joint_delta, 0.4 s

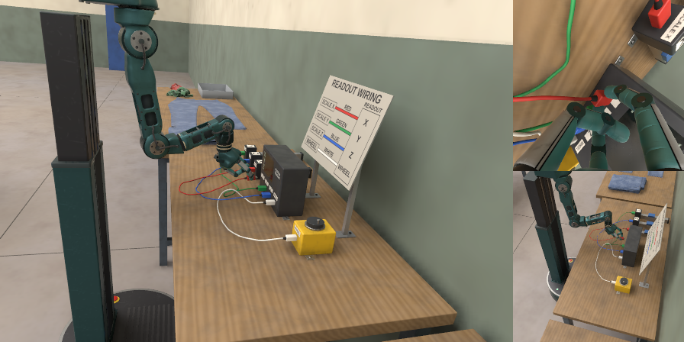R joints -14 2 109 0 -107 12, 482 75 63, 69 2 -72, 72 1 69, 28, tips 0 29 106, 16 9 154, -17 10 154. Torso joints 785. Base. Camera 173 -1224 620, 24 90 -37, 97 -22 9

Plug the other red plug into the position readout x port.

R521552412521496483485t500500500i482489491m519489490
